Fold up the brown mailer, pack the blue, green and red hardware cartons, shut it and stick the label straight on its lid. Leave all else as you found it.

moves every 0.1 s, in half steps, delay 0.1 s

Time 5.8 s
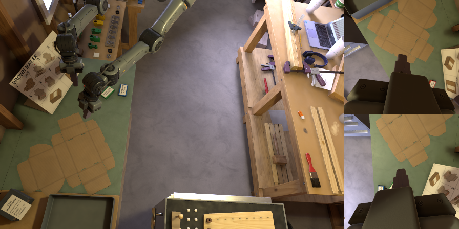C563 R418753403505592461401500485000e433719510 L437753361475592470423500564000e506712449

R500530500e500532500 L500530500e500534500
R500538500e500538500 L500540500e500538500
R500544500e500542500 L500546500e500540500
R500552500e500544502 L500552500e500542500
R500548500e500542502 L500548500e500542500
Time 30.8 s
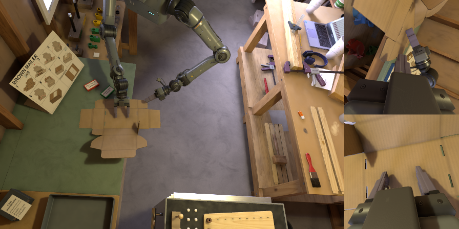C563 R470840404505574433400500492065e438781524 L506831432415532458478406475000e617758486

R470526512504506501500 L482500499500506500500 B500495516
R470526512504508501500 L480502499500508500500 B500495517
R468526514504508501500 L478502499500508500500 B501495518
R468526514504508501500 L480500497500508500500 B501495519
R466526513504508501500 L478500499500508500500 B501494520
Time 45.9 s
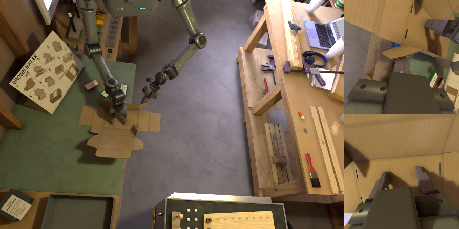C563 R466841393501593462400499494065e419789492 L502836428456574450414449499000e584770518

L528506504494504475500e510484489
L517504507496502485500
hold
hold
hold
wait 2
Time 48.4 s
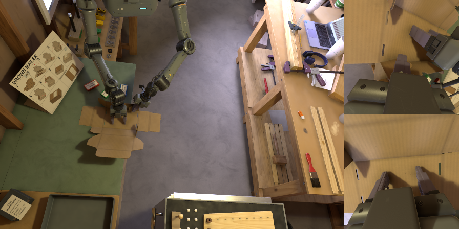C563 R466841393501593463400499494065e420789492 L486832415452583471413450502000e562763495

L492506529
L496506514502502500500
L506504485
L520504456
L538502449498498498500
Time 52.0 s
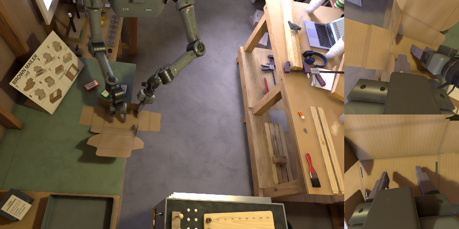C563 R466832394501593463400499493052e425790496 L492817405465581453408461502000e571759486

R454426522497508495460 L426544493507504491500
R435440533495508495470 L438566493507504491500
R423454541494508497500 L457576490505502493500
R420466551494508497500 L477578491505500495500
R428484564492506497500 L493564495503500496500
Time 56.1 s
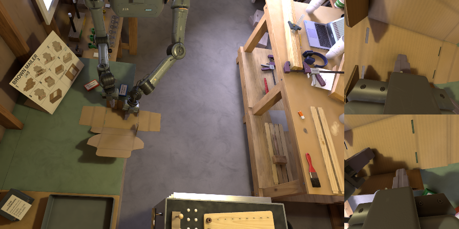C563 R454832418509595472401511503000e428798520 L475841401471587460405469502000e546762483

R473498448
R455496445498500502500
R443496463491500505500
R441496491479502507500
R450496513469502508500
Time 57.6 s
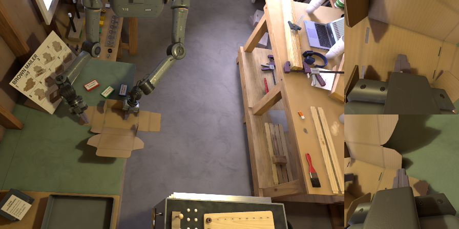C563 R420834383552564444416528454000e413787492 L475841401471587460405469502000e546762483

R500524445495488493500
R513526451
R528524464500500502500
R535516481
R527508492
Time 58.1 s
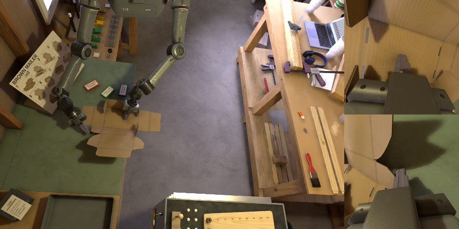C563 R425838371557560445420529448000e407776479 L475841401471587460405469502000e546762483

R512504498
hold
hold
R506490513507508507500
R506478525512518514500
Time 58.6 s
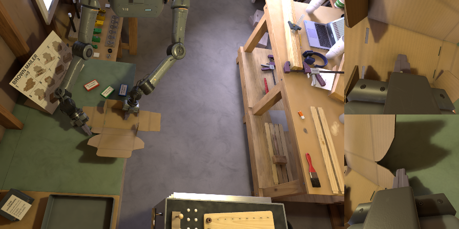C563 R426837371554563444417528451000e410779481 L475841401471587460405469502000e546762483

R513476534514522516500
R519478535514526516500
R525482534514528518500
R534484531516526518500
R540486528516526516500
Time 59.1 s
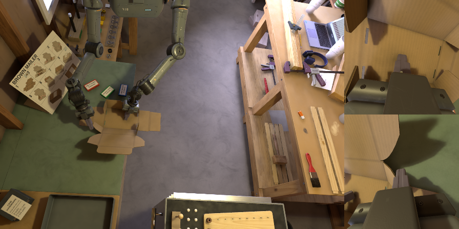C563 R430830379529577443405517476000e422790497 L475841401471587459405469502000e546762483

R539484524514528516500
R545488521514528518500
R552492516514526518500
R557502508510518512500
R561512497505510507500
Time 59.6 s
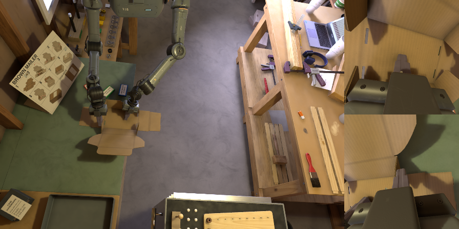C563 R443827382504586449400505500000e420791498 L475841401471587460405469502000e546762483

R554524488
R541532480
R527536478
R517532478
R510522489
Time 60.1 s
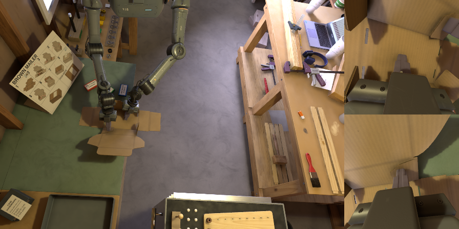C563 R454835376502586450400503502000e423786490 L475841401471587460405469502000e546762483

R502508500
R490492517
R475476533500500500540
R461464535502502500540
R456458524506500501540
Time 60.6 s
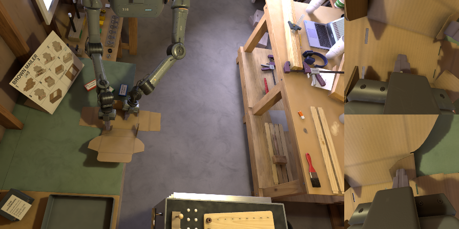C563 R449831381502587450400503502000e420789495 L475841401471587459405469502000e546762483

R457464506516500502540
R463474493526500504540
R477474489532500505540
R489470494534500503500
R496466501532500503500
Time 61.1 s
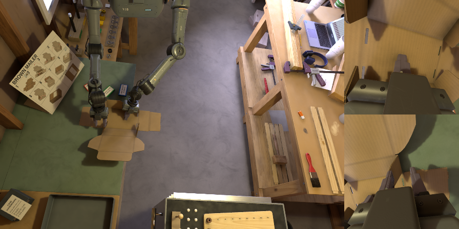C563 R441822380500596472400500502052e425782484 L475841401471587459405469502000e546762483

R501464506526500502500
R501474506516500500500
hold
hold
hold
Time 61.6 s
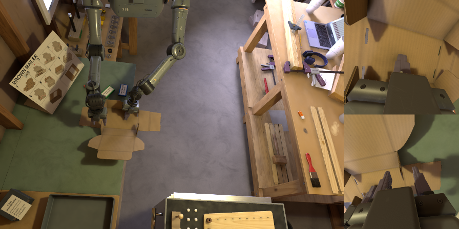C563 R441817381500599484400500502052e428777478 L475841401471587459405469502000e546762483

hold
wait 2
R499502504
hold
hold
R500502502
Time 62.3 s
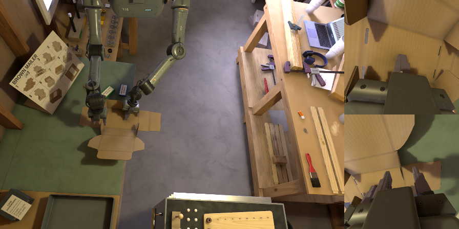C563 R441817381499599484400500502052e428777478 L475841401471587459405469502000e546762483

hold
R500502512500500500460
R500500538496500499460
R502502567492500499460
R505504594490500501460
R505502608488498500468
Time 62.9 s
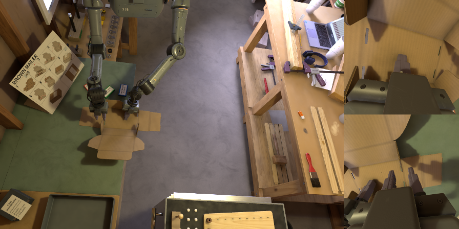C563 R442817394500598478400500502018e427787492 L475841401471587460405469502000e546762483

R503504607486498500500
R501510593486500500500
R501516565488500500500
R499522534490500501500
R499526508
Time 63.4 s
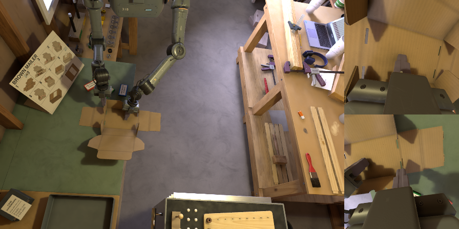C563 R443820415499594466400500502000e421797516 L475841401471587459405469502000e546762483

R499524490
R501518476
R500514470
R498516471
R499508480502500500540
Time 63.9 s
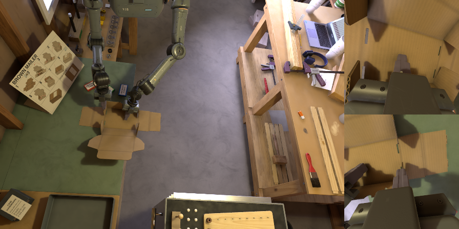C563 R443824408499594466400500502000e421796511 L475841401471587460405469502000e546762483

R499484496502500500540
R499466492506500499540
R500464462514500500540
R498472427518500501540
R498486403518500501534
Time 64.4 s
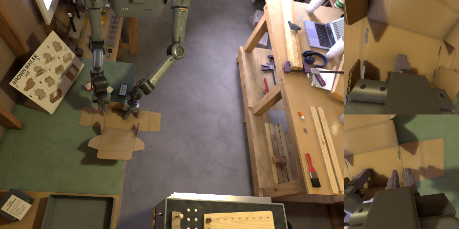C563 R442818398500597475400500501032e427790497 L475841401471587459405469502000e546762483

R496498400516500500500
R496500419512500500500
R497500449
R499500480502500500500
hold
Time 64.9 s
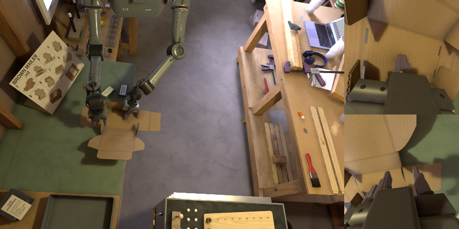C563 R442817379500599485400500501052e428775477 L475841401471587460405469502000e546762483

hold
R499526504508500501495
R499548504518500501477
R499554506522500499500
R499550506520500499500
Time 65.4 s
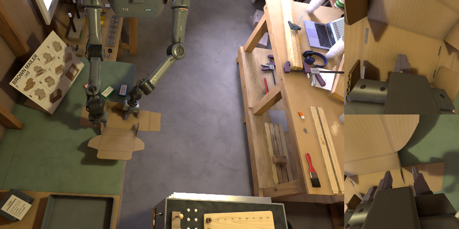C563 R442825380500600496400500501035e429770472 L475841401471587459405469502000e546762483

R499544506516500500500
R499536504512500500471
R499522504
hold
hold
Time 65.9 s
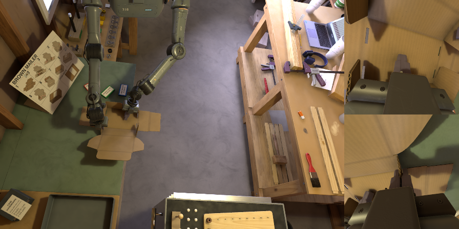C563 R442833381500600505400500501007e429763466 L475841401471586459405469502000e546762483

R497504504498502502500
R497504510486502502500
R497502518474502500500
R499504522465502501500
R500506526465500501500
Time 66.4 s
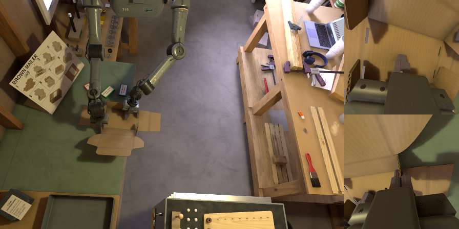C563 R442832383500599487400500502007e428778479 L475841401470587459405469502000e546762483

R500510528465500501500
R500514528467500501500e459550573
R502518529467500501500
R502520531468500499500 L503514507
R504524529472498500500 L503488508e509492495
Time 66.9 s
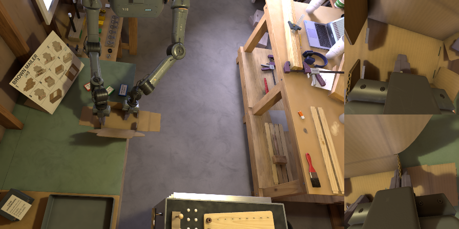C563 R442832387499588453400500502007e416791500 L475841401471587460405469502000e546762483

R504526525478498501500 L505454507e523484491
R505524519488498500500 L518422501499500504500e546482492
L539410498497498506500e565482497
L573420496497498508500e586486508
R503516507504500501500 L602436495497498510500e602488521
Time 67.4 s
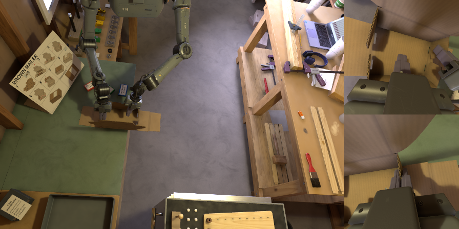C563 R442834390499581441400500502007e409793506 L483822401468585458406465502000e561758483

L621468491494496513500
L626498484489494519500
L624524480487494522500
L623536477487494522500
L620544479488492525500e553516552
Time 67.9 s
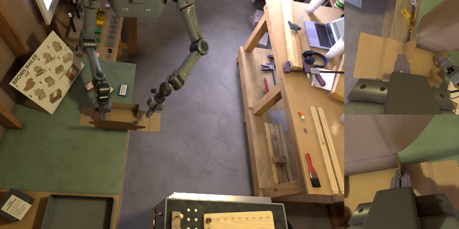C563 R443834390499581441400500502007e408793506 L517822396456574449414450501000e585761496

L614550482488492527500e538516544
L595562487488492527500
L570574492490492525500
L537584493493496519500
L509588495499498510500
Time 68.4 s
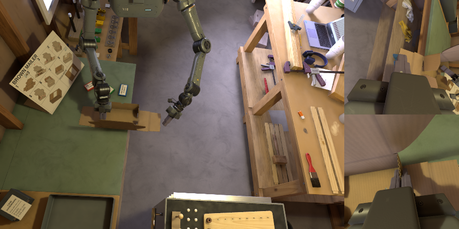C563 R443834390499581441400500503007e408793506 L539841392445557440427431501000e586768502

L491568495501500506500
L483540493501502504500
L471518490504502503500
L457508490504502501500
L469502493502502500500
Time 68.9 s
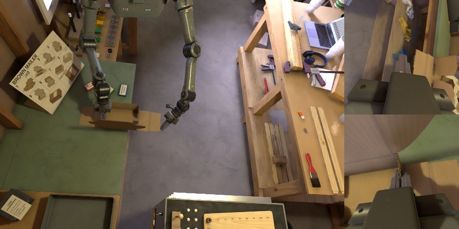C563 R443834390499581441400500502007e408793506 L532851389441556442430428501000e571769494

L490502501
hold
L502500502
L500498502
L484488498502502500500
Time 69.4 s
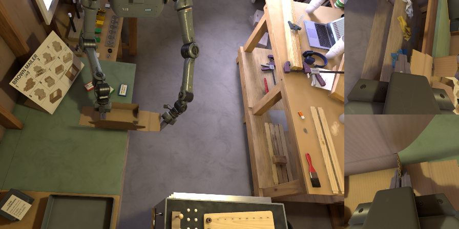C563 R443834390499581441400500502007e408793506 L531851389441556442430428501000e570769493

L465476493502504500500
L457462492502504500500
L462456497502504498500
L470452500503504496500
L471450502505504495500e526482500
